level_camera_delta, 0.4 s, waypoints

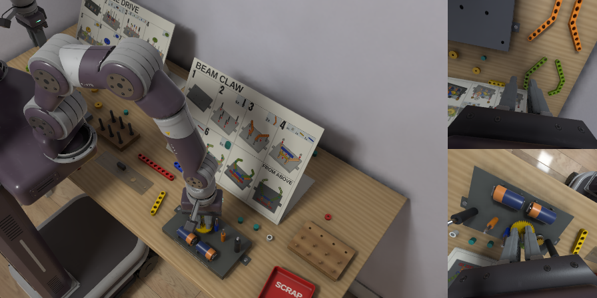R -48 966 543, 0 100 0, -100 0 7, 14. L -598 872 1151, 0 100 0, -77 0 63, 23. Base. Camera 1029, 0 78 63, 100 0 0

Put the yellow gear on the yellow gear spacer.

R500502500500500500486 L500500500
